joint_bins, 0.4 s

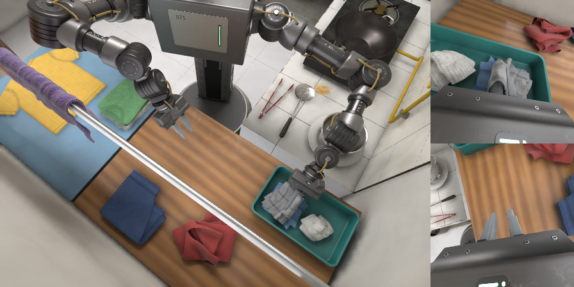R joints 120 14 -106 112 -45 5 -50, 500 39 948, 23 47 -85, 90 -44 0, 24. L joints 72 72 -81 97 -26 -4 -93, 651 442 836, 77 -33 -54, -38 -93 3, 2. Torso joints 576. Base. Camera 841 224 1751, -37 -9 -93, -22 98 -1

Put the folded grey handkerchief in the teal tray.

128 128 128 128 128 128 128 55 131 127 128 131 121 120 130 140 128 128 128 128
